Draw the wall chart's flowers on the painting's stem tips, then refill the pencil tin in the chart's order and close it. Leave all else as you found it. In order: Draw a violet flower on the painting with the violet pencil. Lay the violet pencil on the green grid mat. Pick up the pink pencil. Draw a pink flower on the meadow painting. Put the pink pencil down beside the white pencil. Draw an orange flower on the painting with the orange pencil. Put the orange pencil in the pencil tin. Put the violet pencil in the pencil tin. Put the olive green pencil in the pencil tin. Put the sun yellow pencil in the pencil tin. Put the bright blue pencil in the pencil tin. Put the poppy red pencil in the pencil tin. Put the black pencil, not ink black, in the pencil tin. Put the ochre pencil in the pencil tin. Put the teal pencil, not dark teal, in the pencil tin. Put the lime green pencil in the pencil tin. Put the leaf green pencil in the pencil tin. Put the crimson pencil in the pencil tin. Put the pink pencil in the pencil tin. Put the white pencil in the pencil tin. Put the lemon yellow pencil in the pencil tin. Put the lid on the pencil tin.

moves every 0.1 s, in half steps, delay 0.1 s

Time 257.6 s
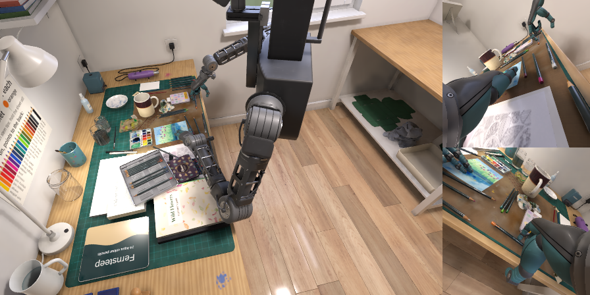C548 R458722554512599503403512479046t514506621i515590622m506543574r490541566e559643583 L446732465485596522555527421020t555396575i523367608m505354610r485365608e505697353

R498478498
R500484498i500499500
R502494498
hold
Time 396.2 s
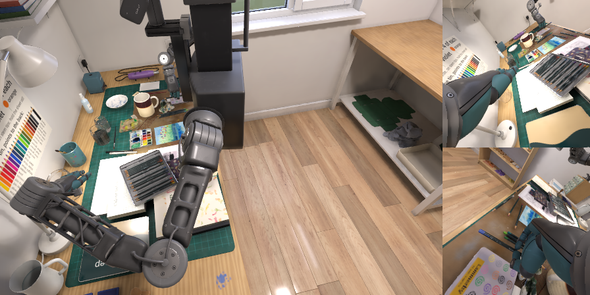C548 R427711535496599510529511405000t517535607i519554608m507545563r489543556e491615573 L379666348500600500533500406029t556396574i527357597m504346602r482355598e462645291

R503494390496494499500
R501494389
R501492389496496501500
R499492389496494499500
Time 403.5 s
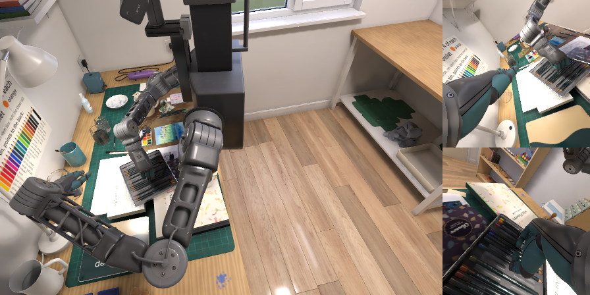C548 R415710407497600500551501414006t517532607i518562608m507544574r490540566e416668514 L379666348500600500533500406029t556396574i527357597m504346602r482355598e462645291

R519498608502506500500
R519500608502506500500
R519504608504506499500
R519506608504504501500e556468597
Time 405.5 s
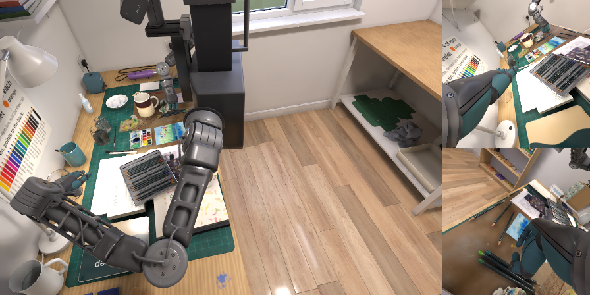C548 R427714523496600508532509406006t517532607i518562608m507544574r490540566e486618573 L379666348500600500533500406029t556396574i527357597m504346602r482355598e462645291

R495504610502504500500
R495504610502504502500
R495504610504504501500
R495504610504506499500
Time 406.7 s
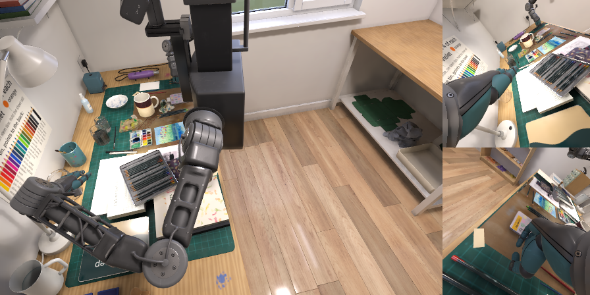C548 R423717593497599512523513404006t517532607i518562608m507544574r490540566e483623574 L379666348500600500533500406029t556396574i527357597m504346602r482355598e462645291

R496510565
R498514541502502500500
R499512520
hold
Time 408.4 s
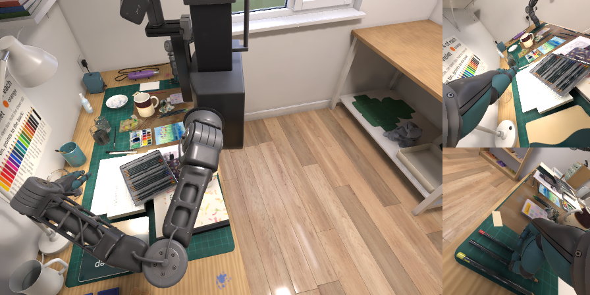C548 R422724603497599514520514403006t517532607i518562608m507544574r490540566e476630573 L379666348500600500533500406029t556396574i527357597m504346602r482355598e462645291

R500510500
R500510500
R500510500
R500512500
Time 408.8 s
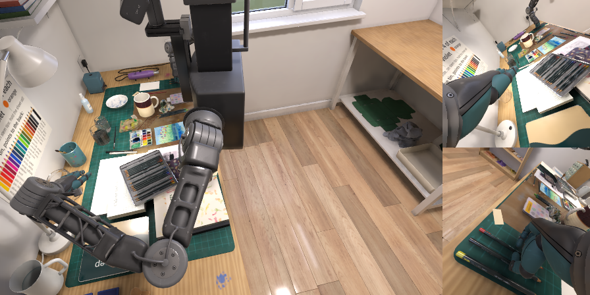C548 R422727603497599514520514403006t517532607i518562608m507544574r490540566e475631573 L379666348500600500533500406029t556396574i527357597m504346602r482355598e462645291

R500512500
R500510500
R500498500
hold
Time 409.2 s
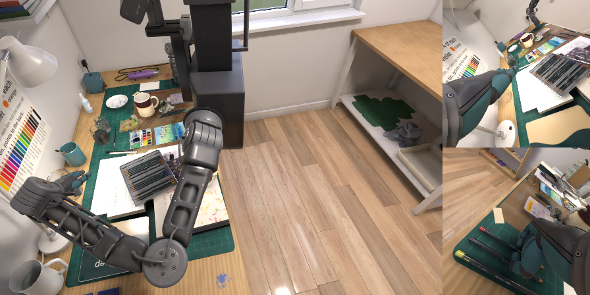C548 R422727603497599514520514403006t517532607i518562607m507544574r490540566e475632573 L379666348500600500533500406029t556396574i527357597m504346602r482355598e462645291

hold
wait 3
R500502500t500505500i500495500
hold
Ri500495500
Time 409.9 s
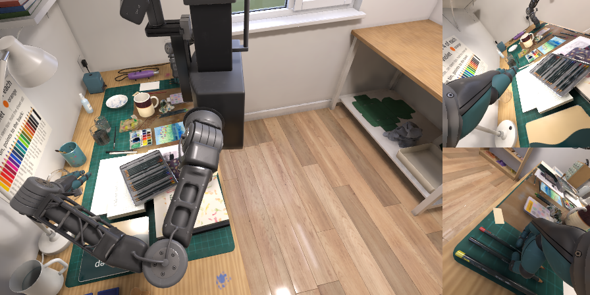C548 R422727603497599514520514403002t517534607i518559608m507544574r490540566e475632573 L379666348500600500533500406029t556396574i527357597m504346602r482355598e462645291

R500502500i500495500
hold
Rt500497499i500499500
Rt500500498i500499499m500500499r500500499
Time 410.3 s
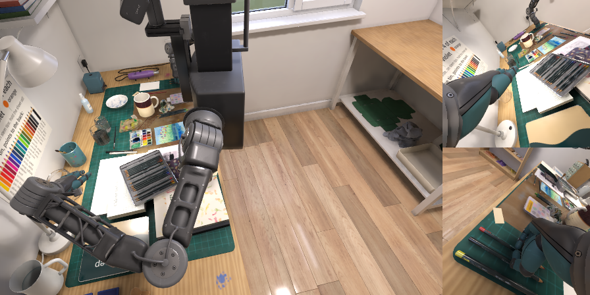C548 R422727603497599514520514403000t517536607i519555608m507544574r490540566e475632573 L379666348500600500533500406029t556396574i527357597m504346602r482355598e462645291

Rt501503497i501496497m500500497r500500497
R500498500t501506497i501494497
R500484500t501506498m500500497r500500497
R501466496m500500497r500500497
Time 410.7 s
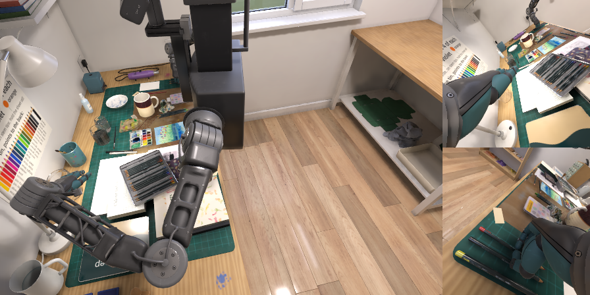C548 R422727603497599514520514403000t518535606i519554607m507544571r490540563e475631573 L379666348500600500533500406029t556396574i527357597m504346602r482355598e462645291

R502452473m500500497
R503448443498498500500m500500497r500500497
R507458414498496500500m500500497
R508470397498496500500m500500497r500501497
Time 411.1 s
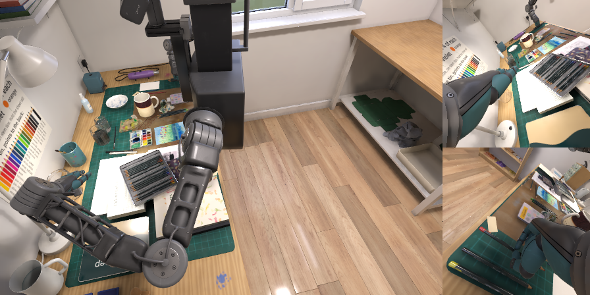C548 R422717595497599514521514403000t518535606i519554607m507544567r490540560e483622574 L379666348500600500533500406029t556396574i527357597m504346602r482355598e462645291

R509480389496496499500
R509486387496494499500m500500497r500501498
R509490387
R509492387496496501500
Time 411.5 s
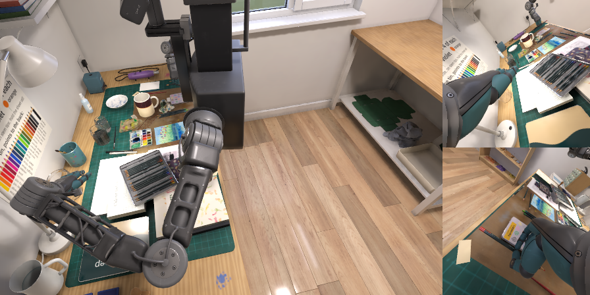C548 R424713572497599513525513404000t518535606i519554607m507544564r490542557e490615573 L379666348500600500533500406029t556396574i527357597m504346602r482355598e462645291

R509492387496496501500m500501499r500501499
R509492387496494501500
R509492387496494499500
R509494387
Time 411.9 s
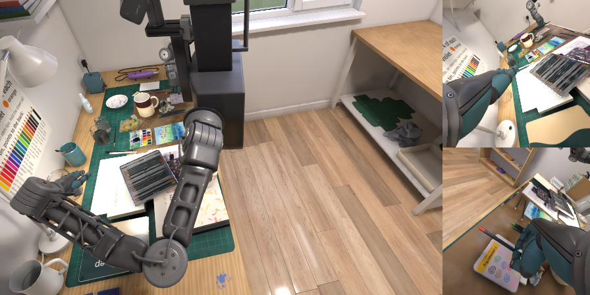C548 R426711548496599511528512405000t518535606i519554607m507545562r490543556e491612572 L379666348500600500533500406029t556396574i527357597m504346602r482355598e462645291

R508494385496496499500
R508494385496494501500
R509494387496494501500
R507492388
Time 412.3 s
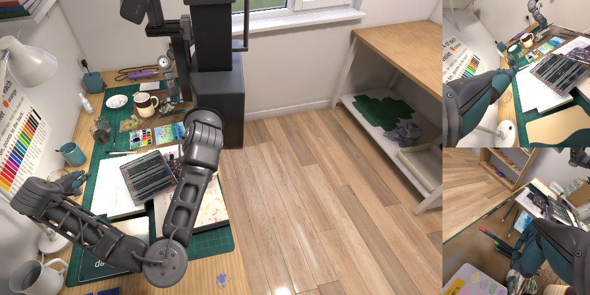C548 R428710521496600509532510406000t518535606i519554607m507545562r490543556e488615573 L379666348500600500533500406029t556396574i527357597m504346602r482355598e462645291

R505492388498496498500
R503494386498494498500
R503494386496494499500
R501492387496494499500
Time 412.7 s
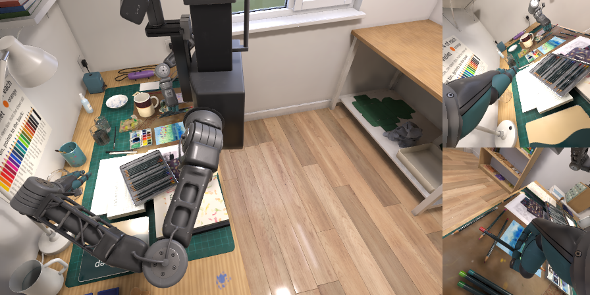C548 R429708497496600508536508407000t518535606i519554607m507545562r490543556e478626574 L379666348500600500533500406029t556396574i527357597m504346602r482355598e462645291

R501492387
R496492385498496500500e417582476
R494492386496494501500e409580464
R493492388496494499500
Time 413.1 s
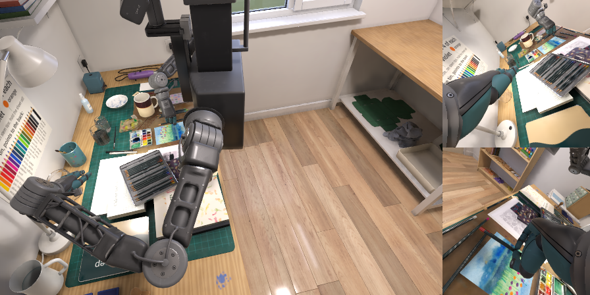C548 R429707476496600506539507408000t518535606i519554607m507545562r490543556e460644568 L379666348500600500533500406029t556396574i527357597m504346602r482355598e462645291

R493492388498494498500
R493492388498494498500
R490492386496494501500
R489492388496494501500
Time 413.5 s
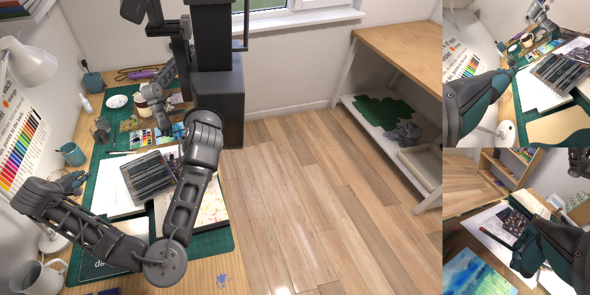C548 R427705452497600504543505410000t518535606i519554607m507545562r490543556e441660553 L379666348500600500533500406029t556396574i527357597m504346602r482355598e462645291

R487490389498494500500t500507496r500501500e418540403
R484490387498494498500e423530399
R484492387496494499500
R487494389496494499500
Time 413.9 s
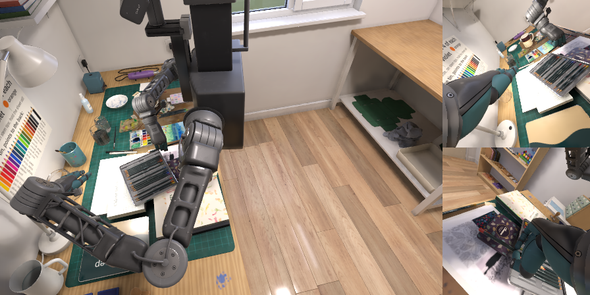C548 R424703425498600502547503412000t517535606i519554608m507545562r490543556e425667532 L379666348500600500533500406029t556396574i527357597m504346602r482355598e462645291

R487494389
R487494389498496500500
R484498387496494501500
R485504391496494501500
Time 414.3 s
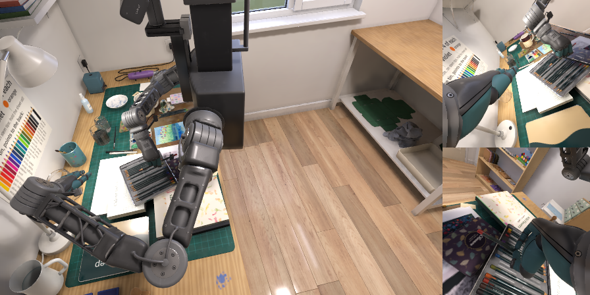C548 R421702401498600501550502414000t517536606i519554608m507545562r490544556e416670508 L379666348500600500533500406029t556396574i527357597m504346602r482355598e462645291

R488514407496496501500
R491524431498496500500
R496530462
R498528488
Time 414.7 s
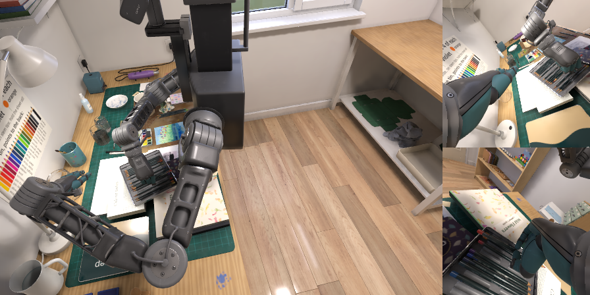C548 R419706386498600500553501415000t517536606i519554608m507545562r490544556e415671493 L379666348500600500533500406029t556396574i527357597m504346602r482355598e462645291

R500518500
R500508502
hold
hold
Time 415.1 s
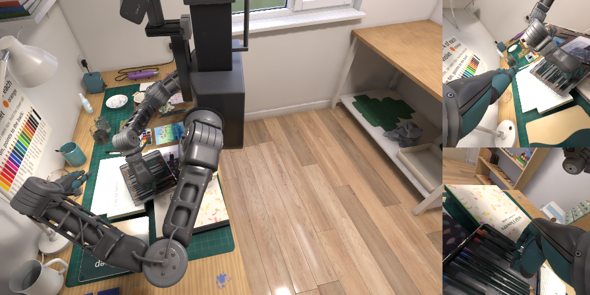C548 R419709386498600500553501415000t517536606i519554608m507545562r490544556e415672493 L379666348500600500533500406029t556396574i527357597m504346602r482355598e462645291

hold
R498504500
R498508500
R498510500
R498510500
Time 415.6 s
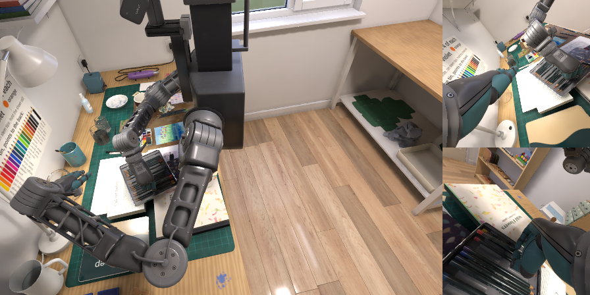C548 R418710386498600500553501415000t517536606i519554608m507545562r490544556e415672493 L379666348500600500533500406029t556396574i527357597m504346602r482355598e462645291

R498510498498500498500
R498510498
R498510500500500500500
R500508500
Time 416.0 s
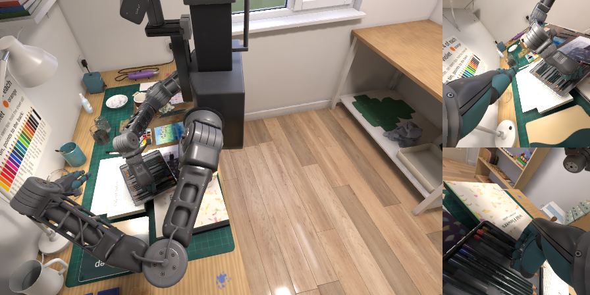C548 R418712386499600499553499415000t517536606i519554608m507545562r490544556e416673493 L379666348500600500533500406029t556396574i527357597m504346602r482355598e462645291

R500506500
R500506500
R500508500
R500508500
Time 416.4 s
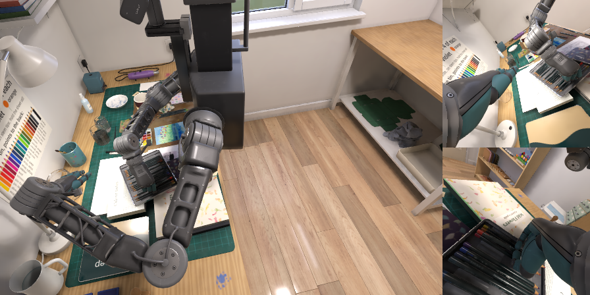C548 R418713386499600499553500415000t517536606i519554608m507545562r490544556e417674493 L379666348500600500533500406029t556396574i527357597m504346602r482355598e462645291

R500508500
R500506500
R500506500
R500508500
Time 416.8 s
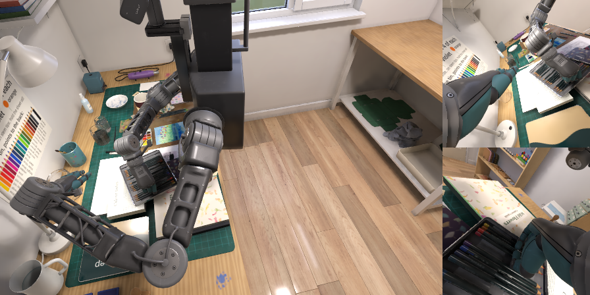C548 R418715386499600499553500415000t517536606i519554608m507545562r490544556e417674493 L379666348500600500533500406029t556396574i527357597m504346602r482355598e462645291

R500500500
hold
hold
hold
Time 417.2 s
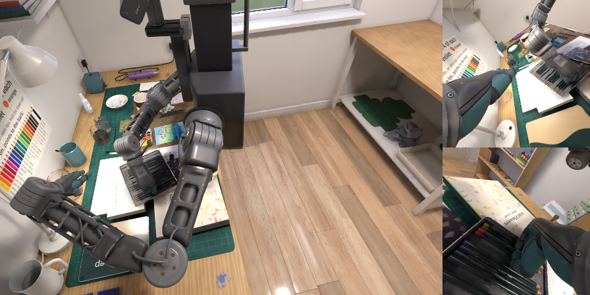C548 R418715386499600499553500415000t517535606i519554607m507545562r490544556e417674493 L379666348500600500533500406029t556396574i527357597m504346602r482355598e462645291

hold
hold
R500498500
hold
R500498500
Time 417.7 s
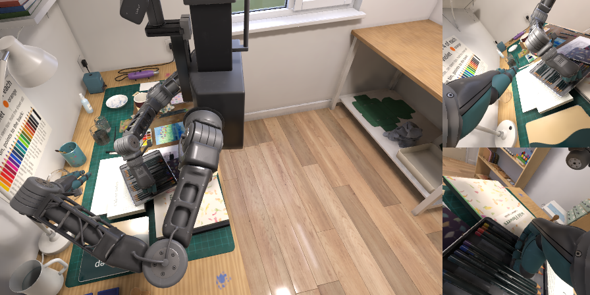C548 R418715386499600499553500415000t517535606i519554608m507545562r490544556e417674493 L379666348500600500533500406029t556396574i527357597m504346602r482355598e462645291

hold
hold
Rt501505498i501496498
Rt500502499i500499499
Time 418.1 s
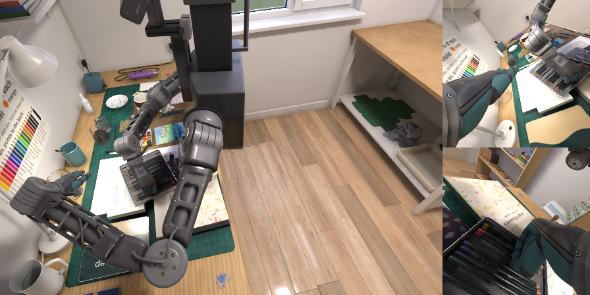C548 R418715386499600499553500415000t517536606i519555608m507545562r490544556e417674493 L379666348500600500533500406029t556396574i527357597m504346602r482355598e462645291

Rt500499500i500501500
Rt500496500i500503500
Rt500495500i499505500
Rt500498500i499506500m500499504r500498504
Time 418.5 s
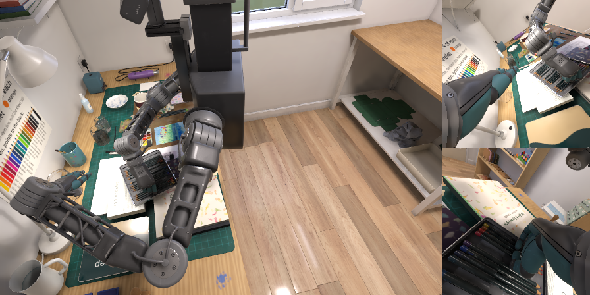C548 R418715386499600499553500415005t517532606i518559608m507545563r490543556e417674493 L379666348500600500533500406029t556396574i527357597m504346602r482355598e462645291

Rm500499506r500497506
Rm499500507r500497507
Rt500500501m499500506r500499505
Rm500500505r500500504
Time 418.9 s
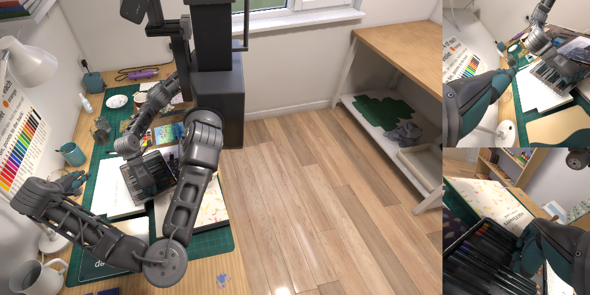C548 R418715386499600499553500415005t517532606i518562608m506544570r490540563e417674493 L379666348500600500533500406029t556396574i527357597m504346602r482355598e462645291

Rm500499504
Rm500500502
Rm500500501
R500498502
R501486506
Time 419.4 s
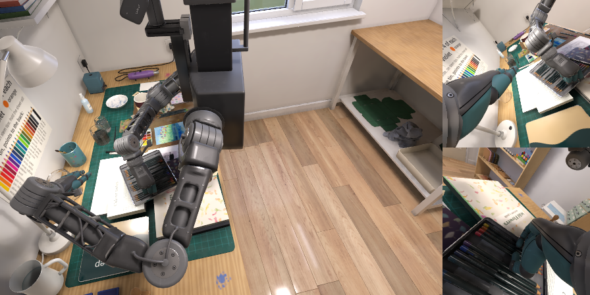C548 R418714386499600499553500415005t517532607i518562608m506543574r490540566e417674493 L379666348500600500533500406029t556396574i527357597m504346602r482355598e462645291

R500474516
R499474547500502500500
R500484579502504500500
R502492603502504500500
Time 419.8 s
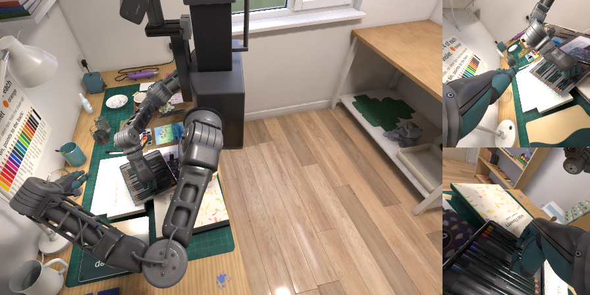C548 R418710398498600500551500414005t517532607i518562608m506543574r490540566e417673503 L379666348500600500533500406029t556396574i527357597m504346602r482355598e462645291

R503496609502504500500
R503500611502504500500
R501502611502506502500
R501502613504506501500
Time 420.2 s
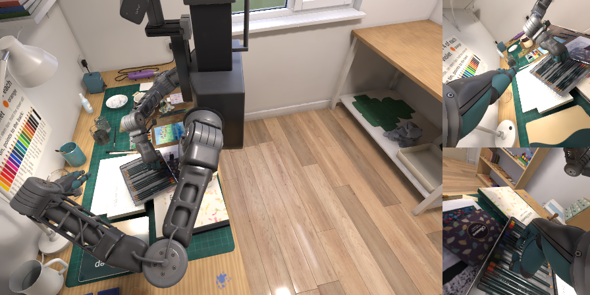C548 R418709418497600500549501413005t517532607i518562608m506543574r490540566e423671525 L379666348500600500533500406029t556396574i527357597m504346602r482355598e462645291

R501504613504504499500
R501504611502504500500
R501506611502504500500e559458594
R501504613504506499500
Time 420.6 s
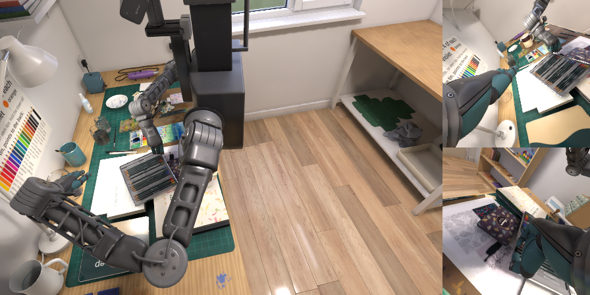C548 R419710442497600502546503411005t517532607i518562608m506543574r490540566e435665546 L379666348500600500533500406029t556396574i527357597m504346602r482355598e462645291

R499504611
R501504611502504502500
R501504611502506502500
R501504613504506499500
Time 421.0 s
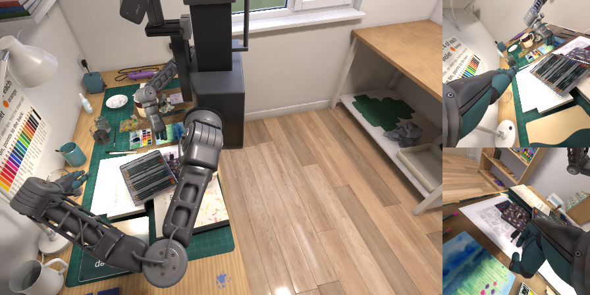C548 R419711466497600503542504409005t517532607i518562608m506543574r490540566e451653562 L379666348500600500533500406029t556396574i527357597m504346602r482355598e462645291

R501506613504504499500
R501506611502504502500
R501504611502506502500
R499504613502506500500
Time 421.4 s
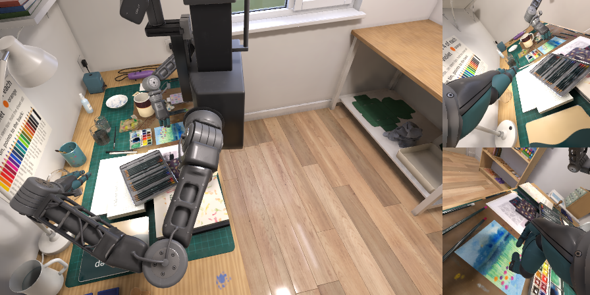C548 R420712493496600505538506408005t517532607i518562608m506543574r490540566e467639571 L379666348500600500533500406029t556396574i527357597m504346602r482355598e462645291

R499504613504504499500
R501504613504504499500
R501504611502506502500
R501504613502506502500
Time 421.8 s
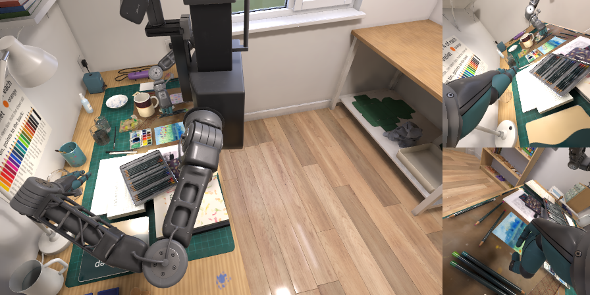C548 R420713513496600507535507407005t517532607i518562608m506543574r490540566e478625574 L379666348500600500533500406029t556396574i527357597m504346602r482355598e462645291

R501504613504504499500
R501504611504504499500
R501504611502504502500
R501504613502506502500e522488499
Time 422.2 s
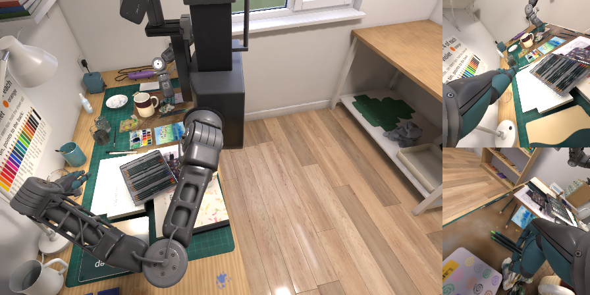C548 R420714537496600508532509406005t517532607i518562608m506543574r490540566e484618573 L379666348500600500533500406029t556396574i527357597m504346602r482355598e462645291

R503504613504506499500e516496500
R501504611504504499500e506496499
R501504611504504499500
R501504611504504501500
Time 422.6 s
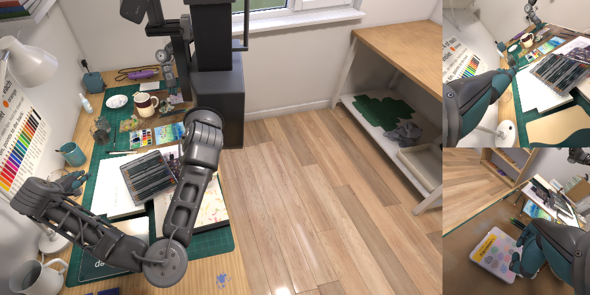C548 R420715561497599510529510405005t517532607i518562608m506543574r490540566e486617573 L379667348500600500533500406029t556396574i527357597m504346602r482355598e462645291

R501504611502506502500
R503506611502506500500
R501506611504504499500
R501504611504504499500
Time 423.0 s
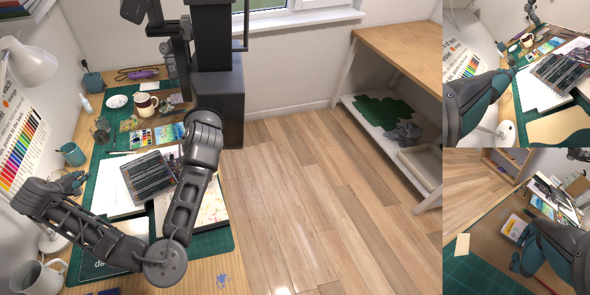C548 R421716585497599511525512404005t517532607i518562608m506543574r490540566e483621574 L379666348500600500533500406029t556396574i527357597m504346602r482355598e462645291

R503506609504504499500
R503508599504504501500
R500508581504504501500
R500510555
